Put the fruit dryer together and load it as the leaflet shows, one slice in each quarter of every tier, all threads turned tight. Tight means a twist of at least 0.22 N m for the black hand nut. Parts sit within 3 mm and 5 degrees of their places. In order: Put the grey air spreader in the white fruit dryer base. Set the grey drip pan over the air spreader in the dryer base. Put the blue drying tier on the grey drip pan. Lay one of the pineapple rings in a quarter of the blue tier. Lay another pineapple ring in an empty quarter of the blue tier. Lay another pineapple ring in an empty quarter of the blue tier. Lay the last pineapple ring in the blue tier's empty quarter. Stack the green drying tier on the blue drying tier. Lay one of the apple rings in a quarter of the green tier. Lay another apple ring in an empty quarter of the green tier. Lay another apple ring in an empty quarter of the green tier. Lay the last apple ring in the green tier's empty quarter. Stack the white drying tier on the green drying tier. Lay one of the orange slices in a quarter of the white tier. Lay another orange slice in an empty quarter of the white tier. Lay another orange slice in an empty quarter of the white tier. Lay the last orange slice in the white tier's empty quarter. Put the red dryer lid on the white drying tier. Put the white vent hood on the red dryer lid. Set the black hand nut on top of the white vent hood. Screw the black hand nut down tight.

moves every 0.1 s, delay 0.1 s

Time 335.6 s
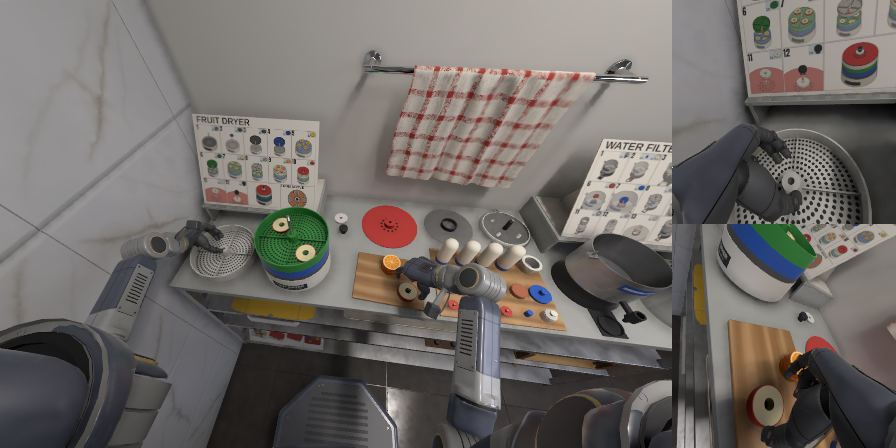C550 R553660323505600506438498578046t515505625i515589625m506543574r490540566l478539560e550634233 L400657360539591515536500407044t515482624i524424625m506423626r490460566l479461560e395613250 E505550

R501515498
R501509499
hold
hold
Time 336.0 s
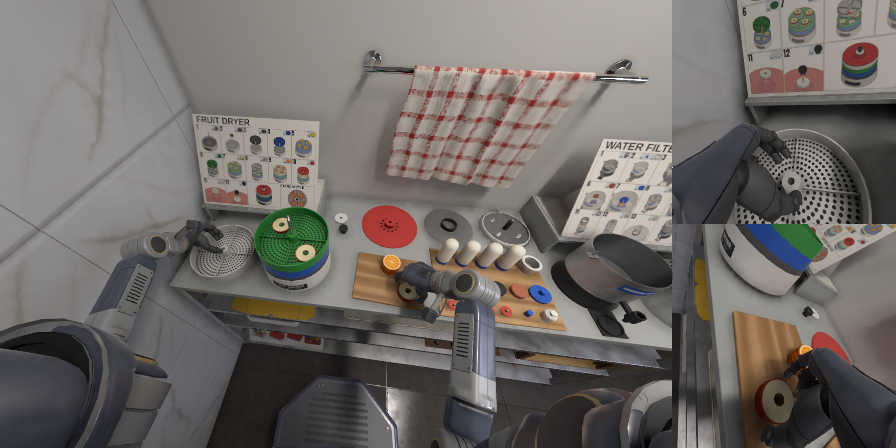C550 R553666323504600506438498578046t515505625i515589625m506543574r490540566l478539560e548634231 L400657360539591515536500407044t515482624i524424625m506423626r490460566l479461560e395613250 E505550

Rt500503500i500495500
Rt500510500
Rt500510500i500495500
Rt500503500i500495500
Rt500502500i500495500
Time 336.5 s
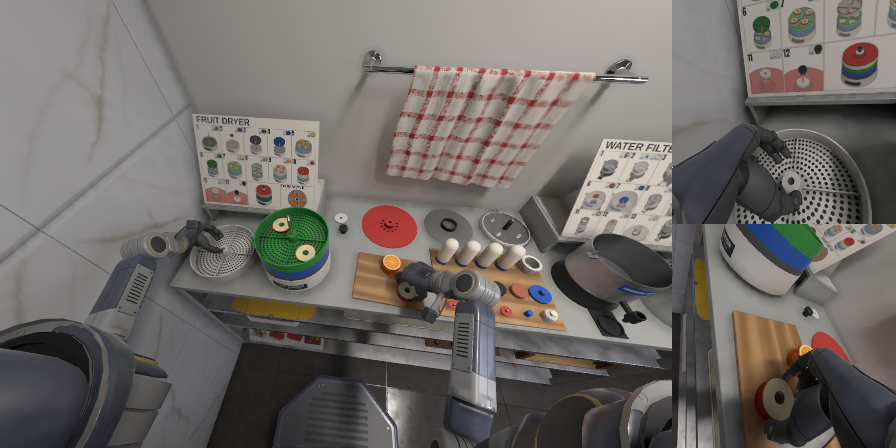C550 R553666323505600506438498578035t515512625i515582625m506543574r490540566l478539560e548634231 L400657360539591515536500407044t515482624i524424625m506423626r490460566l479461560e395613250 E505550

Rt500502500i500499500
Ri500498500
Rt500506499i500494500m500500497r500500497l501500497
hold
Rt500507499i500492499m500500497r500500497
Rt500507499i501492499m500500497r500500497l500500498
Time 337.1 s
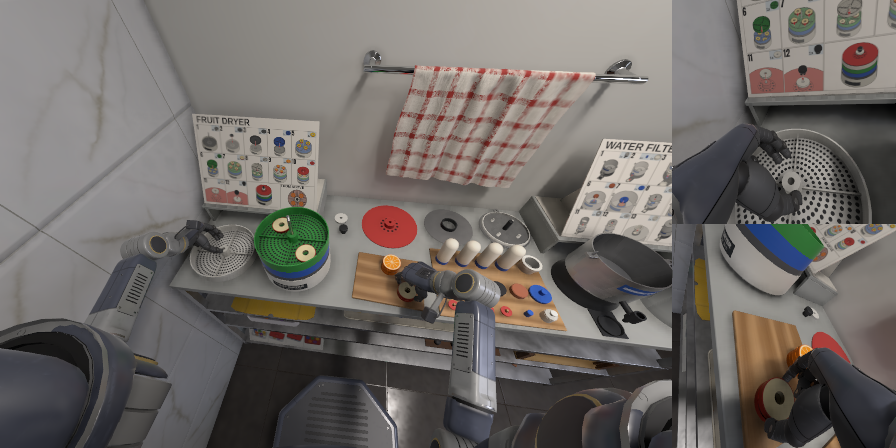C550 R553666323505600506438498578033t515514624i515581626m506543572r490540564l479539557e548634231 L400657360539591515536500407044t515482624i524424625m506423626r490460566l479461560e395613250 E505550

Rt500508499m500500497r500500497l500500498
Rm500500497r500500497l500500498
R501498499m500500497r500501497l500501498
R501489499
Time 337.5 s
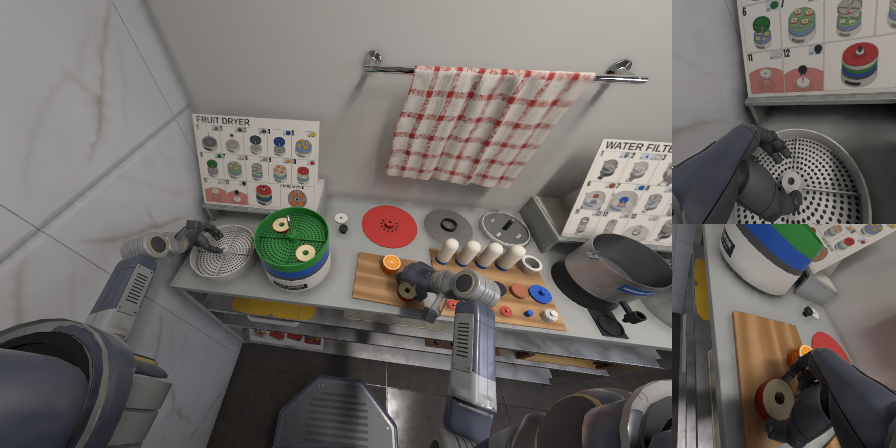C550 R553666323505600506438498578032t515514624i515580625m506543568r491540560l479540555e548634231 L400657360539591515536500407044t515482624i524424625m506423626r490460566l479461560e395613250 E505550

R501478499
R500466499t500507500m500501498r499501499l500501498
R500457499
R498452501
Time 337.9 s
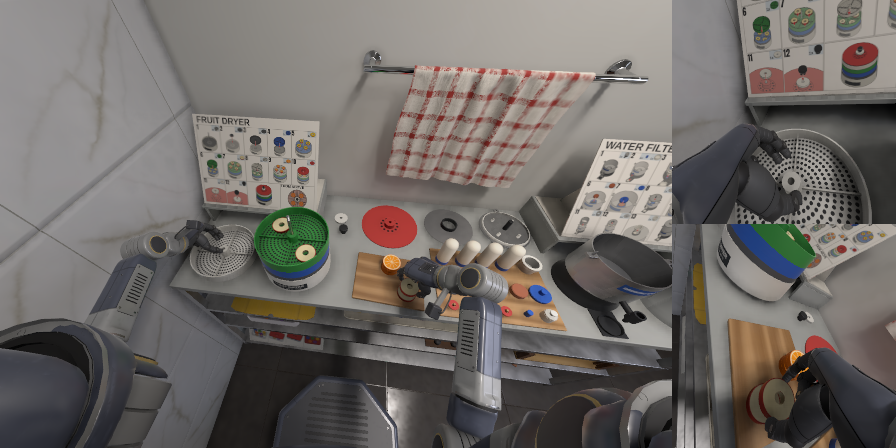C550 R553657323505600506438498578032t515514624i515580625m506544566r490541558l479541553e551634233 L400657360539591515536500407044t515482624i524424625m506423626r490460566l479461560e395613250 E505550

R493452503
R485455507
R477460511e529492536
R469469516
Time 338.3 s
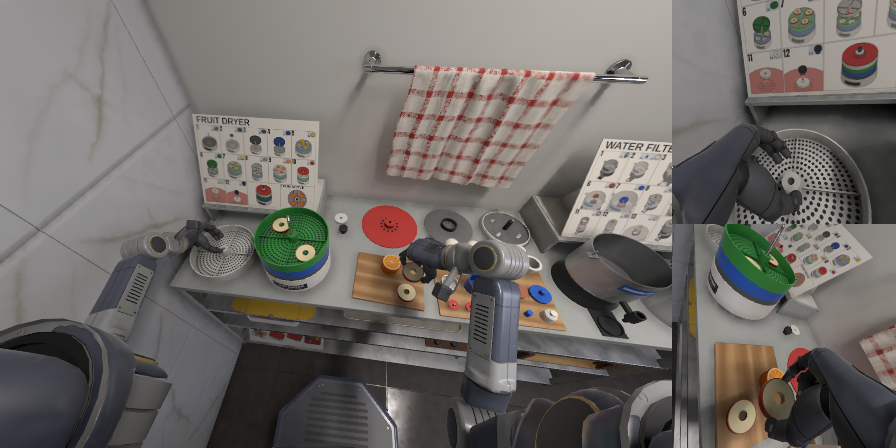C550 R549636325505600506438498578033t515514624i515579625m506544564r490541558l478541552e561633244 L400657360539591515536500407044t515482624i524424625m506423626r490460566l479461560e395613250 E505550

R463478519
R458486520
R457491521
R457493522
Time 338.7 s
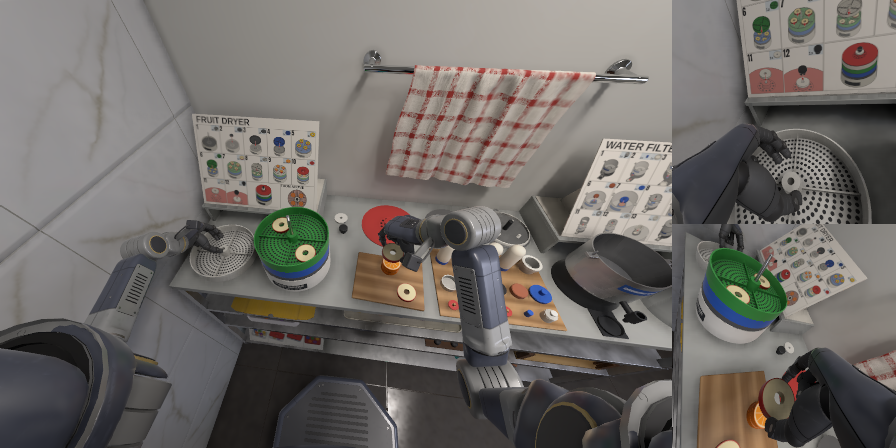C550 R533625333505600505438499578033t515514625i515579625m506544564r490541558l478541552e568628261 L400657360539591515536500407044t515482624i524424625m506423626r490460566l479461560e395613250 E505550

R457494522
R456494521
R457495522
R457495522
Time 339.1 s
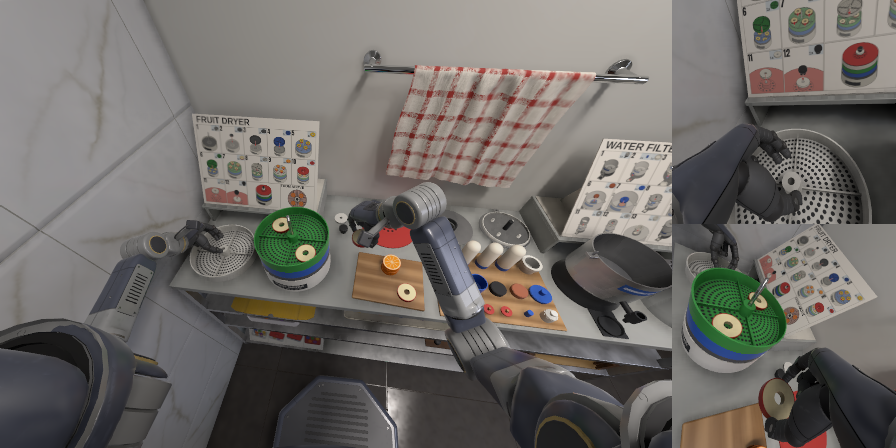C550 R514623343505600505438499578033t515514625i515579625m506544564r490541558l478541552e565622276 L400657360539591515536500407044t515482624i524424625m506423626r490460566l479461560e395613249 E505550

R457496522
R457497522
R458499522
R461505520e479482518 L501499499
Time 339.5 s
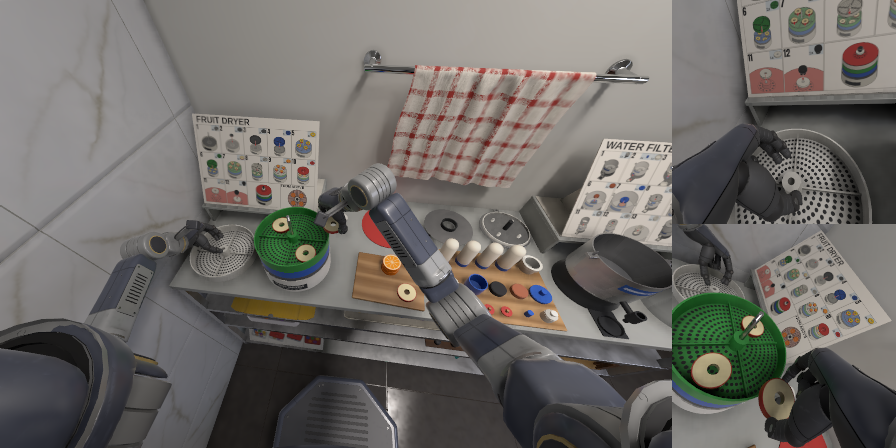C550 R494621354505600505438499578033t515514625i515579625m506544564r490541558l478541552e556613288 L400657360539591515536500407044t515482624i524424625m506423626r490460566l479461560e395613249 E505550

R466513518
R480524511
R493532504
R501529500
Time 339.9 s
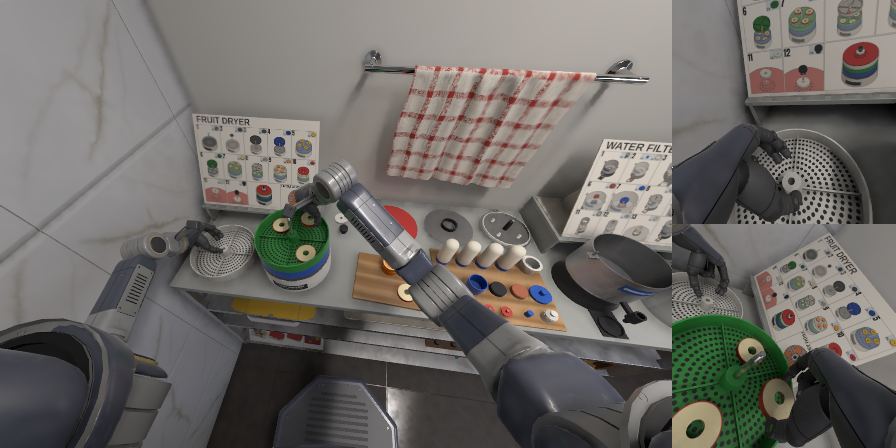C550 R479627361505600505438499578033t515514625i515579625m506544564r490541558l478541552e549608293 L401657360539591515536500407044t515482624i524424625m506423626r490460566l479461560e396613249 E505550

R503519499
R502510499
hold
hold
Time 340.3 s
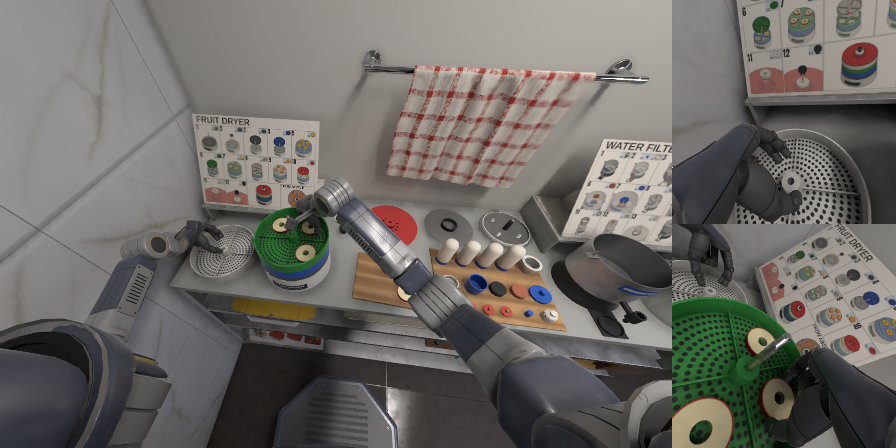C550 R479636362504600506438498578033t515514625i515579625m506544564r490541558l478541552e549611290 L401657360539591515536500407044t515482624i524424625m506423626r490460566l479461560e395613249 E505550

hold
Rt501506500i500495500r500501499
Rt500502500i500498500r500501500
Rt500499500i500501500r500499500
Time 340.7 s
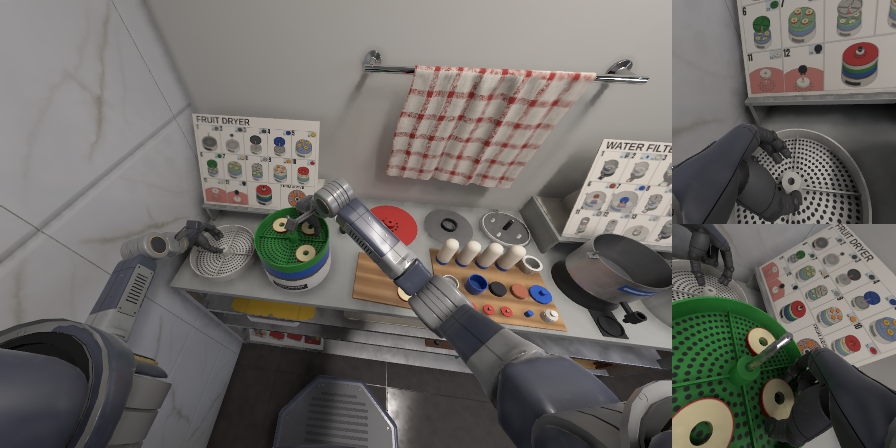C550 R479636362504600506438498578033t515514625i515580625m506544564r490542557l478541552e549611290 L401657360539591515536500407044t515482624i524424625m506423626r490460566l479461560e395613249 E505550

Rt500498500i500502500r500499500
Rt500497500i500503500
Rt500496500i500504500
Rt500493500i500506500m500499504r500500503l500500502
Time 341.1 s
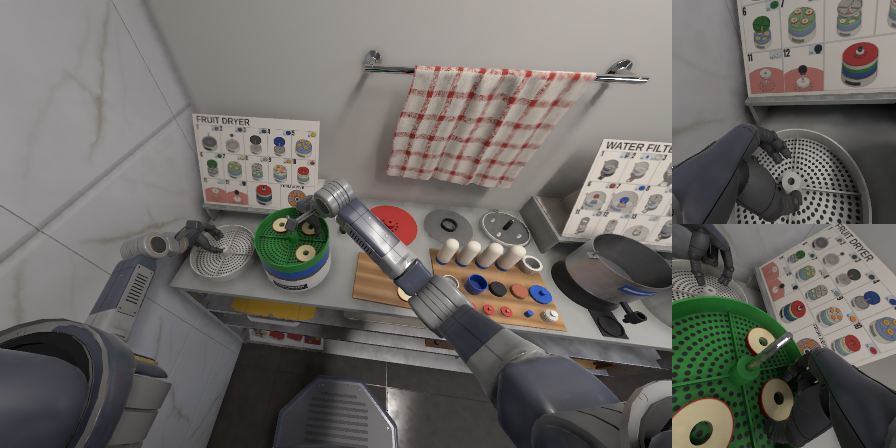C550 R479636362504600506438498578037t515512625i515583625m506544564r490541558l478541552e549611290 L401657360539591515536500407044t515482624i524424625m506423626r490460566l479461560e395613249 E505550

Ri500505500m500499507l500499503
Rm500499507
Rm500500505r500500502l501497504
R501497499m500500503r500500502l501498503
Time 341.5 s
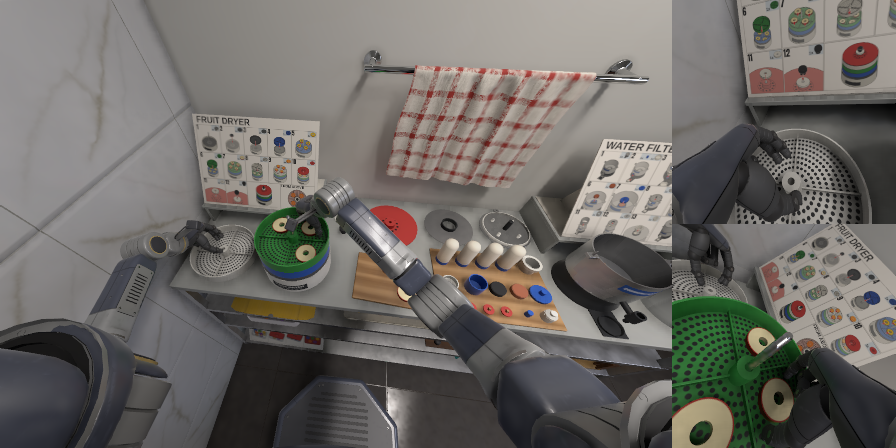C550 R479636362504600506438498578045t515505625i515588625m506543571r490541560l478540555e549611290 L401657360539591515536500407044t515482624i524424625m506423626r490460566l479461560e395613249 E505550

R501488499r500500502l501499503
R503477498m500500501r500500502
R510468494r500500502l500500502
R519464489r500500502
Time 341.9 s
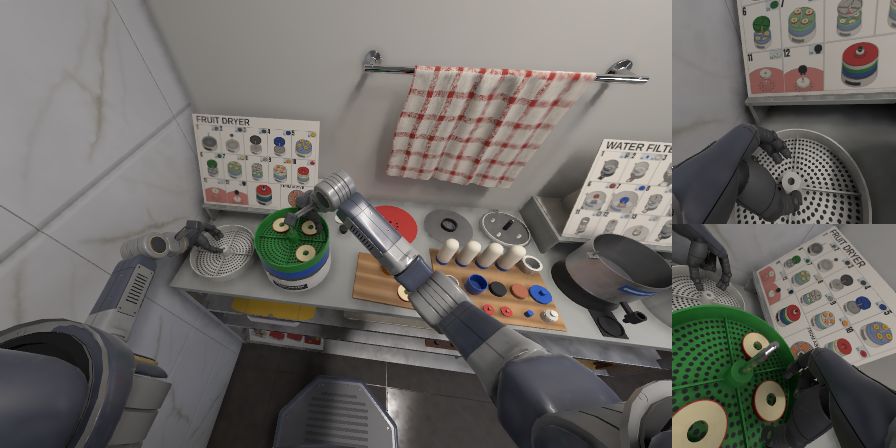C550 R480629361504600506438498578046t515505625i515588625m506543574r490541563l479539558e549610291 L401657360539591515536500407044t515482624i524424625m506423626r490460566l479461560e395613249 E505550

R532476482r500500502
R543491477l500501501
R548500475e528518478
R548503475
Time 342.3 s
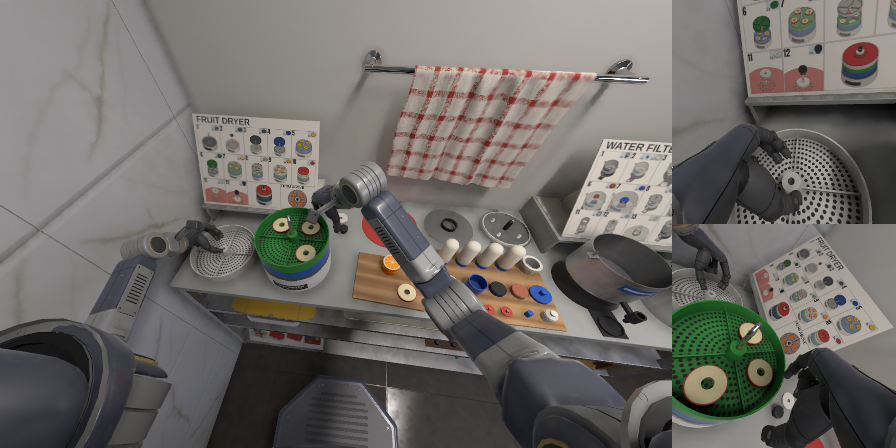C550 R495621353504600506438497578046t515505625i515588625m506543574r490541565l478539560e556613289 L401657360539591515536500407044t515482624i524424625m506423626r490460566l479461560e395613249 E505550

R547505475
R547505475
R547506474
R547506474
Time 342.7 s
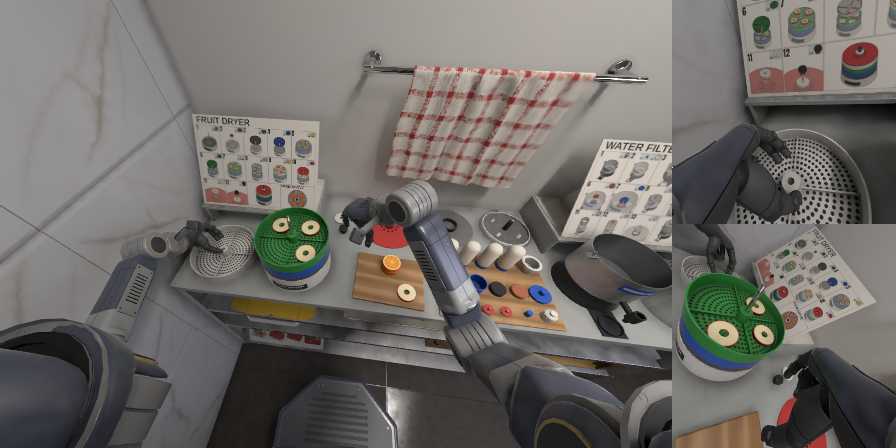C550 R515623343504600506438497578046t515505625i515588625m506543574r490541566l478539560e565621276 L400657360539591515536500407044t515482624i524424625m506423626r490460566l479461560e395613249 E505550

R547506475
R548507475
R546511475
R544516476
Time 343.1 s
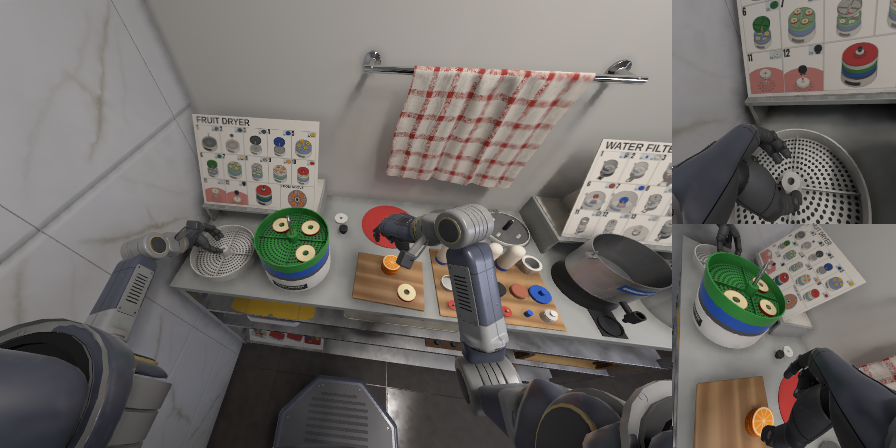C550 R538627331504600506438498578046t515505625i515588625m506543574r490541566l478539560e567630256 L400657360539591515536500407044t515482624i524424625m506423626r490460566l479461560e395613250 E505550

R538525480
R531532484
R521537488
R513540492
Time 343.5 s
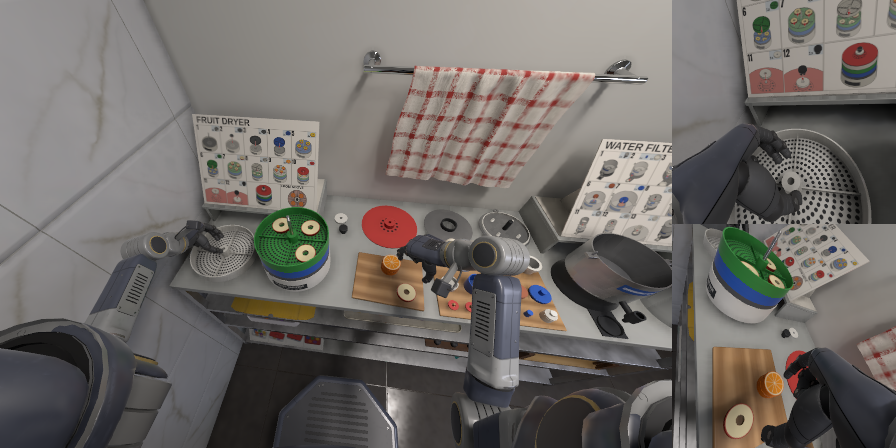C550 R551638324504600506438498578046t515505625i515588625m506543574r490541566l478539560e562633244 L400657360539591515536500407044t515482624i524424625m506423626r490460566l479461560e395613250 E505550

R507542496
R504541498
R502533498
R501523498
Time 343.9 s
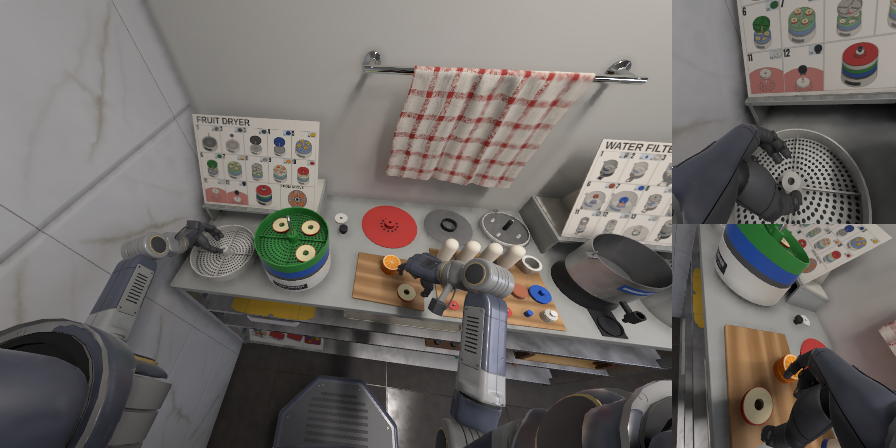C550 R553656323504600505438498578046t515505625i515588625m506543574r490541566l478539560e552634234 L400657361539591515536500407044t515482624i524424625m506423626r490460566l479461560e395613250 E505550

R500512499
hold
hold
hold
R500508499
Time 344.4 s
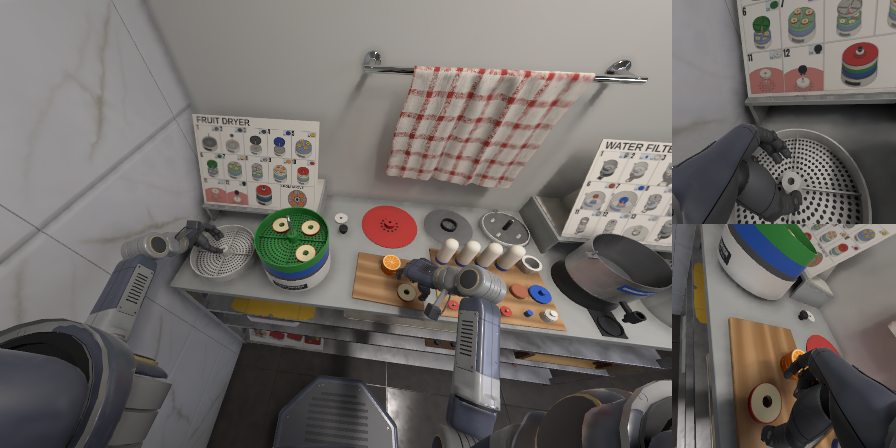C550 R553660323505600506438498578046t515505625i515588625m506543574r490541566l478539560e550634232 L400657361539591515536500407044t515482624i524424625m506423626r490460566l479461560e395613250 E505550

R499516499
R500517499
R501514499
R501508499
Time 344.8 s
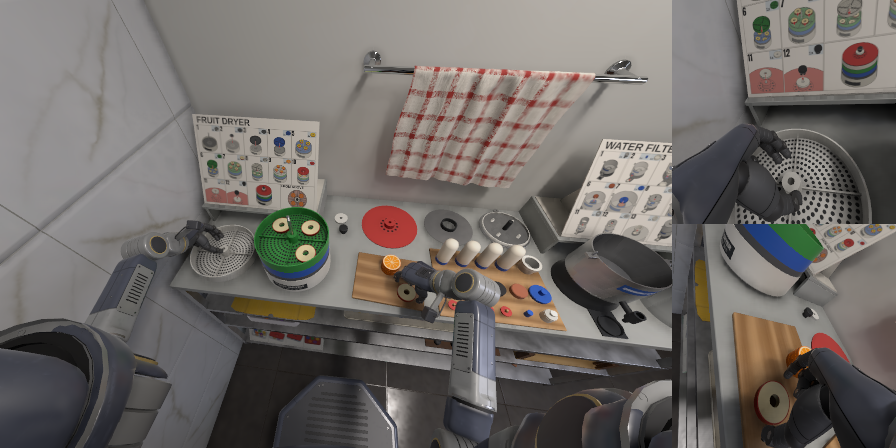C550 R553666323504600505438499578046t515505625i515588625m506543574r490541566l478539560e548634231 L400657361539591515536500407044t515482624i524424625m506423626r490460566l479461560e395613250 E505550

hold
hold
Rt500503500i500496500
Rt500510500i500495500
Ri500495500
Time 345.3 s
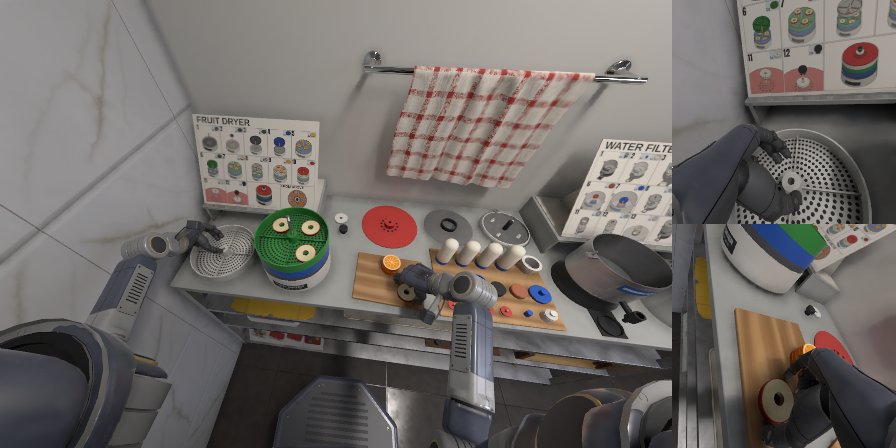C550 R553668323505600506438499578044t515506625i515586625m506543574r490541566l478539560e548634230 L400657361539591515536500407044t515482624i524424625m506423626r490460566l479461560e395613250 E505550

Rt500503500i500495500
Rt500502500i500495500
Rt500502500i500499500
Ri500497500l501500499
Rt500506500i500494500m500500497r500500497l501500497
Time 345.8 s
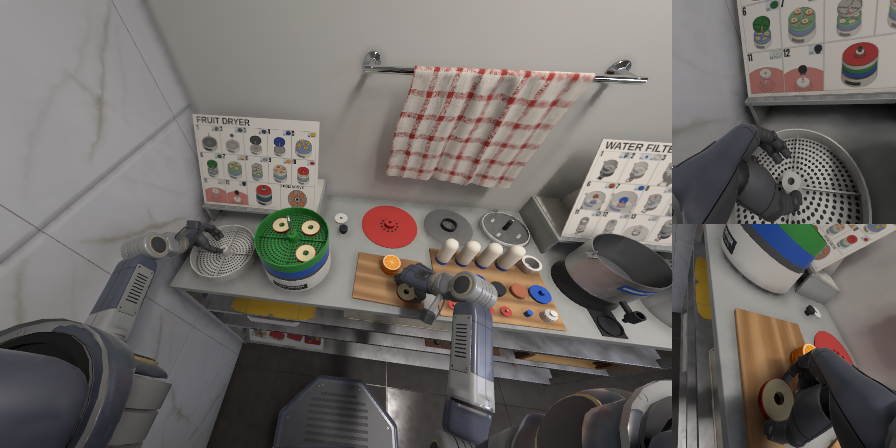C550 R553668323505600505438499578036t515512625i515582625m506543574r490541566l479539560e548634231 L400657361539591515536500407044t515482624i524424625m506423626r490460566l479461560e395613250 E505550

hold
Rt500508499i501493499m500500497r500500497
Rm500500497r500500497l500500498
Rt500509499i501493499m500500497l500500498
Rt500508499m500500497r500500497l500500498
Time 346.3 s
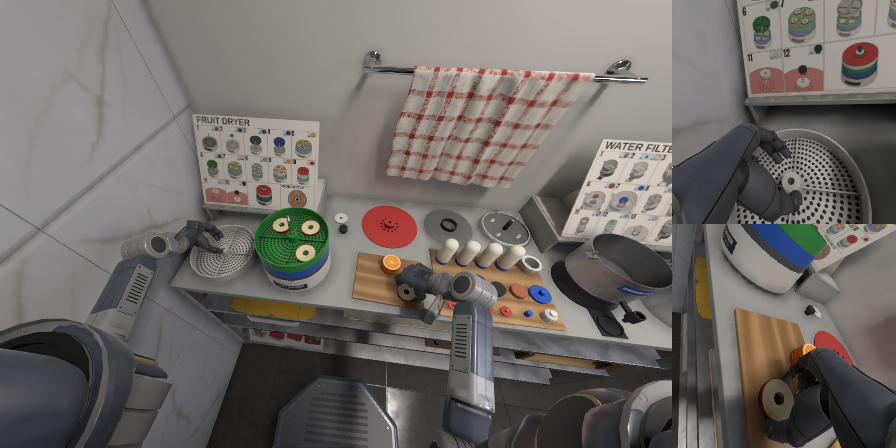C550 R553668323505600505438499578034t515513625i515580625m506543570r490541562l479539557e548634231 L400657361539591515536500407044t515482624i524424625m506423626r490460566l479461560e395613250 E505550

R500498499m500500497r500500497l501501498
R500490499
R501478499t501507500m500501498r500501498l500501498
R501465499
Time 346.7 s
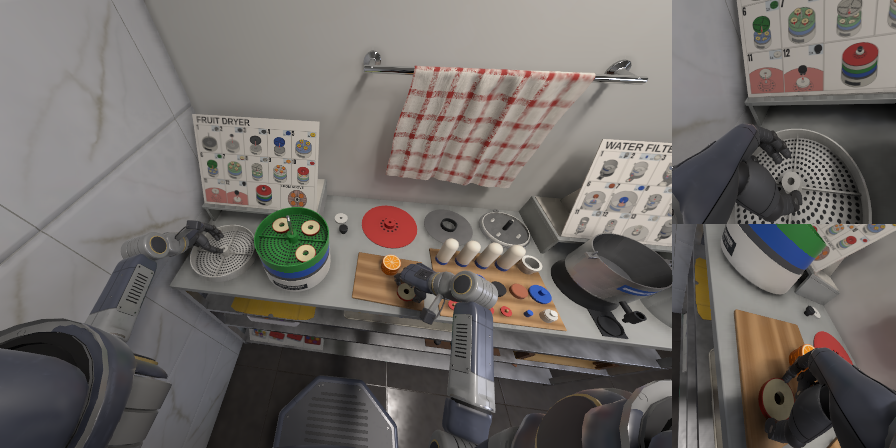C550 R553666323505600506438498578033t515514624i515579625m506543566r490541559l479540554e548634231 L400657361539591515536500407044t515482624i524424625m506423626r490460566l479461560e395613250 E505550

R500456500
R498452499
R495451499
R486453499e526498525
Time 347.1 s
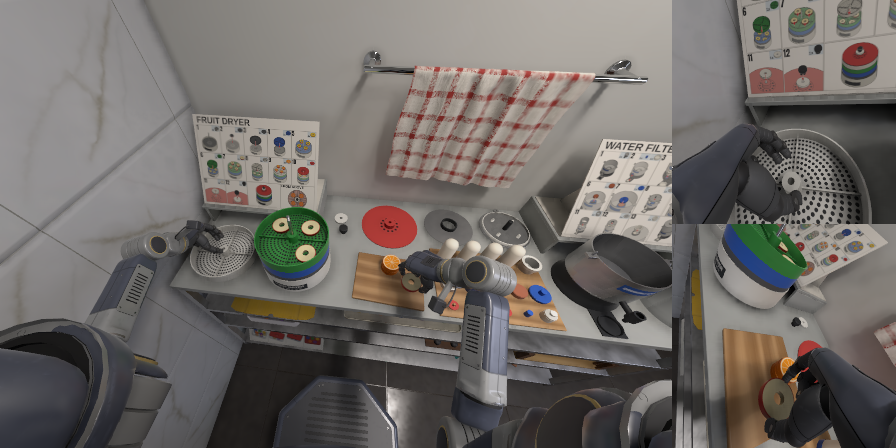C550 R552648323505600506438498578033t515513625i515579625m506544565r490541558l478541553e554634236 L400657361539591515536500407044t515482624i524424625m506423626r490460566l479461560e395613250 E505550

R476458499e525496526
R467467498
R459476498
R453485499
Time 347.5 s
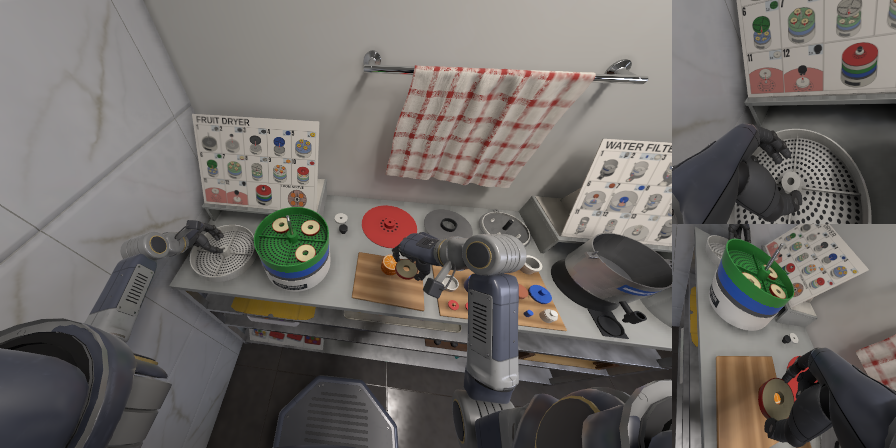C550 R542630323505600506438499578033t515513625i515579625m506544565r490541558l478541553e563632247 L400657360539591515536500407044t515482624i524424625m506423626r490460566l479461560e395613250 E505550

R451491499
R451494498
R451495498
R450496498
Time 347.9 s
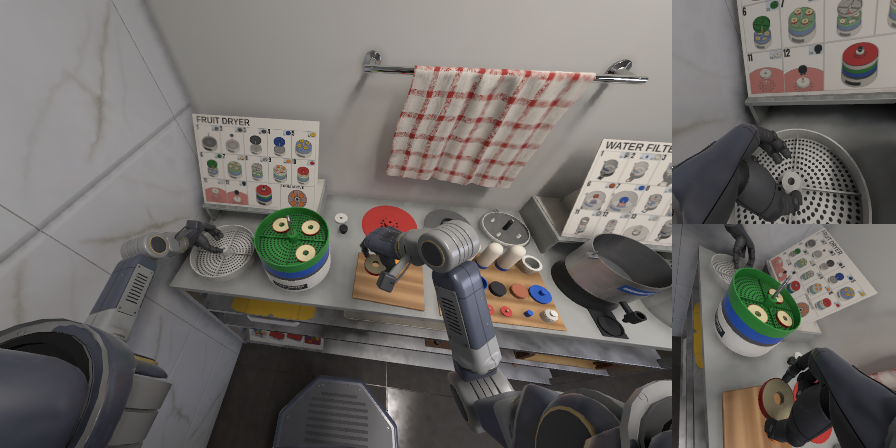C550 R521625323505600505438499578033t515514625i515579625m506544565r490541558l478541553e564630257 L400657360539591515536500407044t515482624i524424625m506423626r490460566l479461560e395613250 E505550

R450496498
R451495498
R451495498
R451495499
